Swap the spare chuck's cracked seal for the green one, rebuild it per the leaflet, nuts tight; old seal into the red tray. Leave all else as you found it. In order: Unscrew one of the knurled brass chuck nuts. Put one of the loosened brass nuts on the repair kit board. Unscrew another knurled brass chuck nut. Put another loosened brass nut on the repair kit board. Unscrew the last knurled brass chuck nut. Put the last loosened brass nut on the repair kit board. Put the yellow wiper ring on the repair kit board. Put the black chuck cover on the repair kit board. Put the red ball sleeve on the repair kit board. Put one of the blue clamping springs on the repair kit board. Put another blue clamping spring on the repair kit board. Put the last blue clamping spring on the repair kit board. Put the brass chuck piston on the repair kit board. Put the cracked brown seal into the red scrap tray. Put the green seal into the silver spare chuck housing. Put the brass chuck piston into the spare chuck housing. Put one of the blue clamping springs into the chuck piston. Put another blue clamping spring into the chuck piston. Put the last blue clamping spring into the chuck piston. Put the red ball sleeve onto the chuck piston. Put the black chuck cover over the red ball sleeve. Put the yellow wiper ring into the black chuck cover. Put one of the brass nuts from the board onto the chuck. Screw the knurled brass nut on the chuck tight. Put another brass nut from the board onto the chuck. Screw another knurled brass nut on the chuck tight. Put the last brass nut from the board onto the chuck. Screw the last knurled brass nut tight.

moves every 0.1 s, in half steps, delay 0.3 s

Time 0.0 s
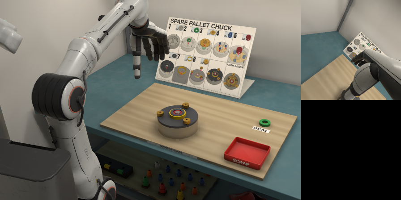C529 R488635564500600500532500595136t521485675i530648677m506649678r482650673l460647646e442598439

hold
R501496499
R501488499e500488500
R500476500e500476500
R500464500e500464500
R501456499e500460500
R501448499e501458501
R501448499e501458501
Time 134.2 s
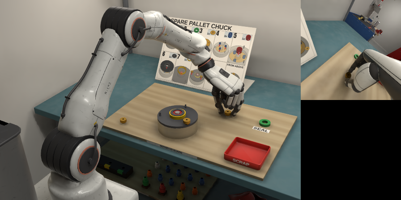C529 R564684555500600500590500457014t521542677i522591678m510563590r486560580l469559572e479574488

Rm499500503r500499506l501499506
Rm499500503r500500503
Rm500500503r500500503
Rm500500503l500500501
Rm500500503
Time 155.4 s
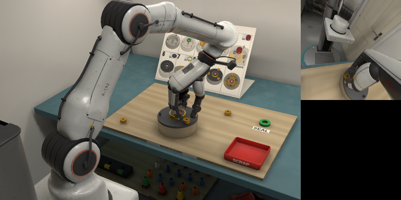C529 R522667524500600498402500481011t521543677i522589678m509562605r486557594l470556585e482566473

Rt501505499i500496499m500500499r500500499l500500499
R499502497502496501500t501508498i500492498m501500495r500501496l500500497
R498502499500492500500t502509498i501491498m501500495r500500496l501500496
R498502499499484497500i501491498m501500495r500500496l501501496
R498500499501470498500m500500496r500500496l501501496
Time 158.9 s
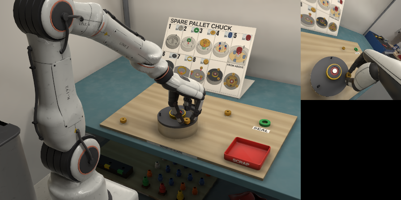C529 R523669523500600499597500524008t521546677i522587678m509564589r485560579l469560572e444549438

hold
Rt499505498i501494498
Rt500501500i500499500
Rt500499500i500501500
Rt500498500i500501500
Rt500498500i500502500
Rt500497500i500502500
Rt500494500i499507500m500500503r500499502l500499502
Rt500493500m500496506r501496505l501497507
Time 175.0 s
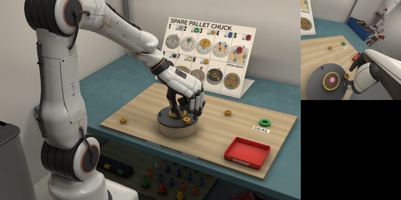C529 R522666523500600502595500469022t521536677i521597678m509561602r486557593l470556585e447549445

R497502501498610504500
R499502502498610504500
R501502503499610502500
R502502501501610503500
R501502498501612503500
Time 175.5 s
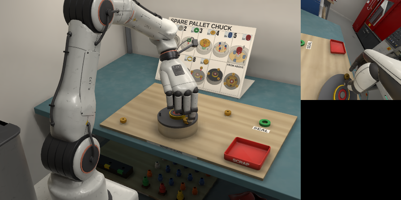C529 R522665523501600501523500403022t521536677i521597678m509562605r486557593l470556585e461557470

R501500498501610503500
R501500498504608502500t500501500
R503498499504602502500t500507500i500494500
R502498496504590502500t500511500i501489500
R501504498504566502500t500504499i500497499
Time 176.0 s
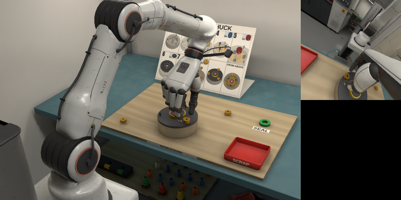C529 R522666524501600499428500431022t521536677i521597678m509562605r486557593l470556585e477567478

R502514496504546500500t501507498i501494498m500500497r500501497l500500497
R502516496504526500500t500502500i500497500m500500501r500500501l500499500
R499510497t500501501i500500501r500500501l500500501
R499504497t500498500i500503500m500500501l500500501
Rt500503499i500498499m500500497r500501498l500501498
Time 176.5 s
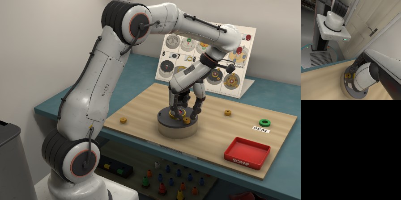C529 R523668524500600499401500489008t522546676i522588677m509562604r486557592l470556583e482566471

R499500497502496501500t501506498i501495499m500499495r500500496l501501496
R498500499500490500500t501508498i501493499m500500495r500500496
R496500500500478500500m500500495r500500496l501501496
R496498498501466498500i500494498m500500495r500500496l501501497
R496498498501454498500m500500496r499500496l501501497
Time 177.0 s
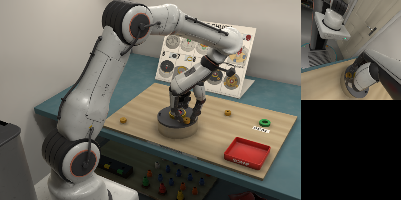C529 R523669524499600500401499489008t521546676i522589677m509562602r486557591l470556582e483566471

R498498499498442499500m500500496r499501496l500501497
R498498499497434501500t499508498m500500496r500501496l500501497
R496498498498430499500m500500496r500501496l500501497
R496498498498430499500t499507498m500500496r500501496l500501497
R496498498496430498500
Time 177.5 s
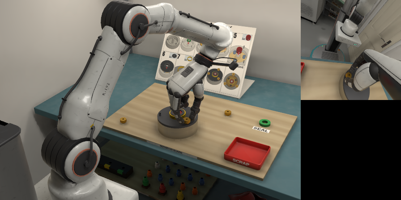C529 R522669524500600501413500450007t523546676i522588677m510562595r486558585l470558576e482567475

R496498498496430498500i501495499m499502498r499502498l500501498
R496498498498430499500
R499498497498432499500
R497498496498430499500
R497498496498430499500
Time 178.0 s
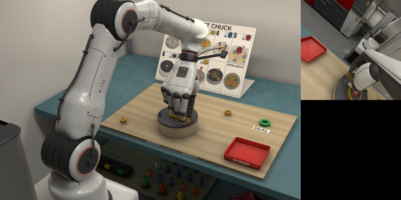C529 R522669524500600501462501407008t522546676i522588677m509563590r486559580l469559573e475566479

R500498496499432497500
R500498496501430498500
R498498495501430498500
R498498495499432497500r500502499
R500498496498430499500
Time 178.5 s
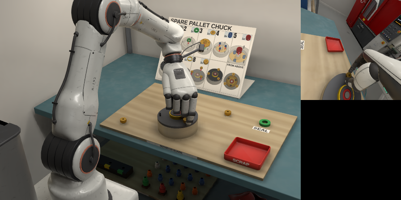C529 R522670524500600500527501404008t522546676i522587677m509564589r485560580l469560572e464560474

R500498496500430500500t498507499
R500498496501432498500t498508498
R500498496501430498500
R500498496501430498500
R501498494503434499500t499507498
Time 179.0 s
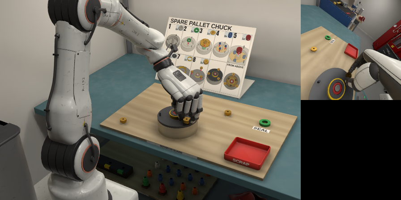C529 R522669523499600500580500440008t522546676i522587677m509564589r486561579l469560572e455553461

R501498494503434499500
R500500496503440499500
R502498496503448499500
R502498496503462499500
R502498496503474499500
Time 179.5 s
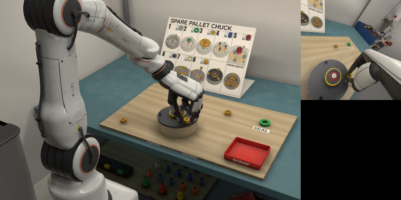C529 R522669523500600499600500500008t522546676i522588677m509564589r486561579l469560572e447549444

R501496498501486498500
R501494498
R501494498
R501496498502500501500
hold
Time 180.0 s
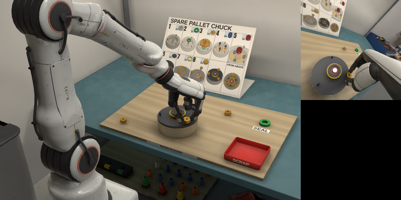C529 R523669523500600499596500526008t521547676i522588677m509564589r486561579l469560572e443549438

hold
R501494498
R501488498
R501484498
R500484500
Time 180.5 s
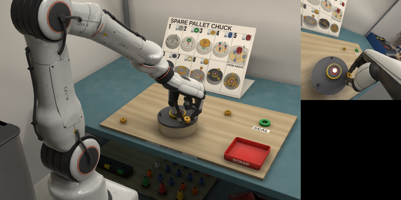C529 R523669523500600500596500526008t521547676i522588677m509564589r486561579l469560572e443549437

R500484500
R499484502
R498484517500496500500
R495484534500490500500
R494488547500486500500
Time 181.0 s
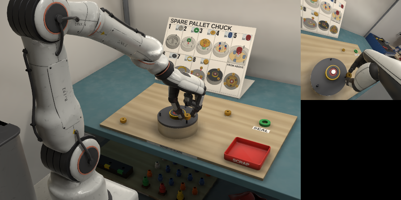C529 R523665523500600500596500526008t520547676i522588677m509564589r486561579l469560572e442549435

R494492552500486500500
R494496556500486500500
R493498562502484501500t502507498i501493498
R492498573502480501500
R491498586502476501500
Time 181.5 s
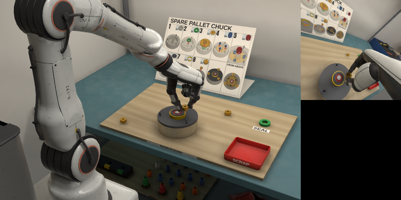C529 R521662534500600500593500536008t520547676i522588677m509564589r486561579l469560572e444549439

R491498595502474501500
R489498599503474499500
R488498596503474499500
R489498599503474499500
R490500597504474500500
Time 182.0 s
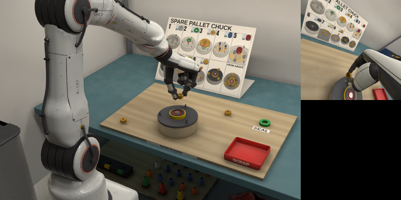C529 R519662557500600499584501555008t521547676i523588677m509564589r486561579l469560572e451550452

R490506597504474502500
R492530585504476502500
R493556567504482500500
R495572538504490500500
R498574515504496500500
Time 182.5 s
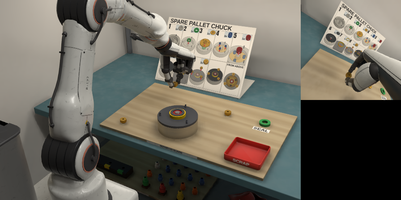C529 R515663584500600498568501573008t522547676i523588677m509564589r486561579l469560572e457556469

R500558500
R502536496
R500522496503500499500
R502512496t500505499i500495499
Rt500502500i500498500
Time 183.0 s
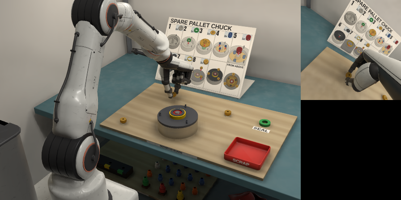C529 R514681592500600499562501578008t522547676i523588677m509564589r486561579l469560572e462563481

Rt500499500i500501500
Rt500499500i500501500
Rt500498500i500502500
Rt500498500i500502500
R499498497t500493500i500505500m500499502r500499502l500499502
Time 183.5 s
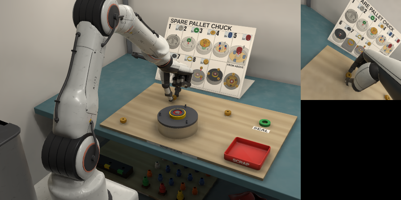C529 R514683592500600500562500578010t521546676i522589678m509564589r486561579l469560572e463564482

Rt500493500m500501505
Ri499504500m500500507r500497508l501497507
Rt500497500m500496508r500498505l502496506
Ri499501500m500498509r500498509l501498507
Rr500499507l501499505
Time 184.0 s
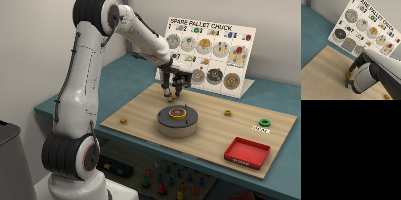C529 R514683592500600500562500578019t521539676i522595678m509564593r486560581l468559574e463564482

Rm500502505r500499506l500501504
Rm500500503l501500503
hold
hold
R499488497m500500501
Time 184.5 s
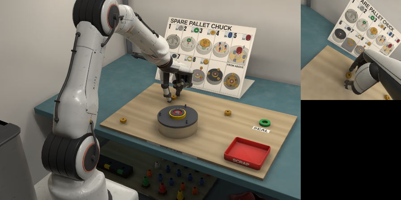C529 R514683592500600500562500578021t521537676i522597678m509562604r486557593l469556583e463564482

R499474497t501496500i500504500
R501454498t501490500i500509500
R500438496t500485500i500514500
R500424479500494500500t500487500i500513500
R501420462500488500500
R503440440500480500500
